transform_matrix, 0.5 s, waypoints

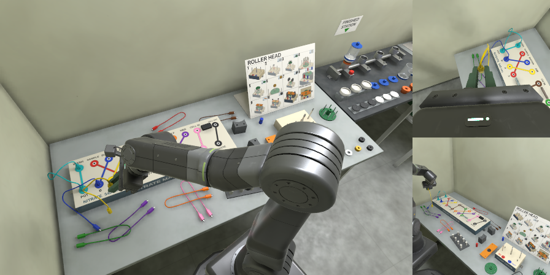R 475 245 306, 31 58 -75, 88 -47 0, 14. Base. Camera 58 265 1009, 45 -40 -80, -61 -79 5
matrix: 0.352 0.883 0.311 0.475 0.662 -0.470 0.584 0.245 0.662 0.001 -0.750 0.306; gripper: 0.014
base: 0.000 0.000 0.000

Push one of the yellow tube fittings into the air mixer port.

matrix: 0.353 0.882 0.312 0.564 0.661 -0.471 0.584 0.205 0.662 0.000 -0.750 0.181; gripper: 0.000
